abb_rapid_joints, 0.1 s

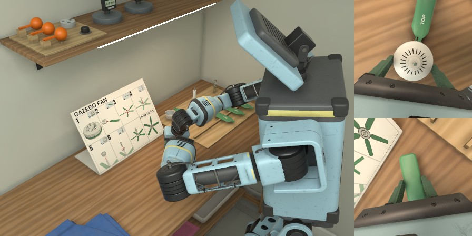R joints 57 28 -67 91 -150 90 117, 506 -194 33, 31 -23 -92, -86 -49 -17, 44. L joints 81 17 -104 95 -120 55 28, 414 -28 36, 16 -30 -94, -87 -50 1, 97. Torso joints 505. Base. Camera 81 1058 1098, 25 -79 -57, -95 -31 0
T_ROB_R: MoveAbsJ [57.0,28.1,-66.8,91.2,-150.4,90.3,117.2], vmax, fine, tool0;
T_ROB_R: g_MoveTo 44.2;
T_ROB_L: MoveAbsJ [81.1,16.7,-103.7,95.1,-120.3,55.2,27.6], vmax, fine, tool0;
T_ROB_L: g_MoveTo 97.5;
Set_torso [504.9];
Set_base [0.0,0.0,0.0];

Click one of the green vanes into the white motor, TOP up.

T_ROB_R: MoveAbsJ [56.9,27.7,-67.0,91.2,-150.6,90.5,117.3], vmax, fine, tool0;
T_ROB_R: g_MoveTo 34.2;
T_ROB_L: MoveAbsJ [81.1,16.8,-103.7,95.3,-120.4,55.3,27.8], vmax, fine, tool0;
T_ROB_L: g_MoveTo 87.5;
